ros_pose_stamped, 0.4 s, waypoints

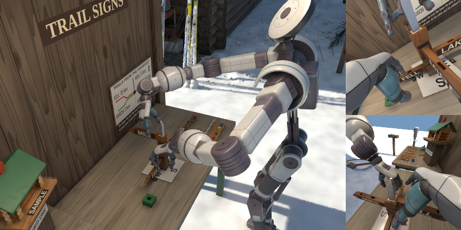R 642 303 280, -45 2 -89, 1 100 2, 83, tips 21 -12 152, 21 128 153, 8 54 93. L 529 420 154, 1 0 -100, -100 -9 -1, 63, tips 22 -16 153, 30 -99 155, 6 -99 155. Base. Camera -111 1559 1347, 38 -74 -56, -90 -43 -3
right_pose: {position: {x: 0.6420, y: 0.3034, z: 0.2799}, orientation: {x: -0.002, y: -0.973, z: -0.010, w: 0.230}}
right_gripper: {position: 0.0832}
right_thumb: {thumb_x: 0.0213, thumb_y: -0.0123, thumb_z: 0.1522}
right_index: {index_x: 0.0214, index_y: 0.1282, index_z: 0.1532}
right_middle: {middle_x: 0.0085, middle_y: 0.0543, middle_z: 0.0932}
left_pose: {position: {x: 0.5289, y: 0.4203, z: 0.1535}, orientation: {x: -0.737, y: 0.676, z: -0.001, w: 0.003}}
left_gripper: {position: 0.0626}
left_thumb: {thumb_x: 0.0217, thumb_y: -0.0164, thumb_z: 0.1533}
left_index: {index_x: 0.0302, index_y: -0.0994, index_z: 0.1549}
left_middle: {middle_x: 0.0059, middle_y: -0.0993, middle_z: 0.1546}
base: {forward: 0.0000, left: 0.0000, turn_left: 0.000}

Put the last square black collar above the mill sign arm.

right_pose: {position: {x: 0.6407, y: 0.2688, z: 0.3122}, orientation: {x: -0.102, y: -0.967, z: -0.034, w: 0.233}}
right_gripper: {position: 0.0585}
right_thumb: {thumb_x: 0.0215, thumb_y: 0.0063, thumb_z: 0.1536}
right_index: {index_x: 0.0214, index_y: 0.1109, index_z: 0.1547}
right_middle: {middle_x: 0.0084, middle_y: 0.0543, middle_z: 0.0930}
left_pose: {position: {x: 0.5289, y: 0.4201, z: 0.1538}, orientation: {x: -0.736, y: 0.677, z: 0.000, w: 0.003}}
left_gripper: {position: 0.0625}
left_thumb: {thumb_x: 0.0219, thumb_y: -0.0161, thumb_z: 0.1533}
left_index: {index_x: 0.0301, index_y: -0.0995, index_z: 0.1549}
base: {forward: 0.0000, left: 0.0002, turn_left: 0.000}
